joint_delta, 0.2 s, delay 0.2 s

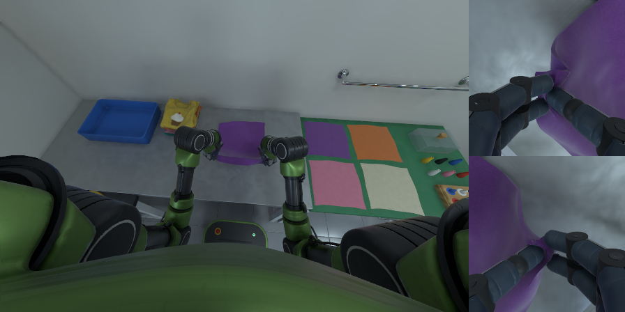R joints -15 -5 135 14 -88 161, 435 -103 135, 7 0 -100, -79 -61 -6, 0, tips 0 -11 146, 12 6 147, -12 6 146. L joints -11 -4 137 15 -92 160, 434 124 148, 7 0 -100, 80 -60 5, 0, tips 0 9 145, 12 -3 146, -12 -4 147. Torso joints 598. Base. Head 5 62. Camera 96 6 784, 47 4 -88, 9 -100 0

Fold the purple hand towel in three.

R498490506501503499499t500518492i500487494m500488495 L499489507500504499500t500483492i500512494m500513494 B500500500
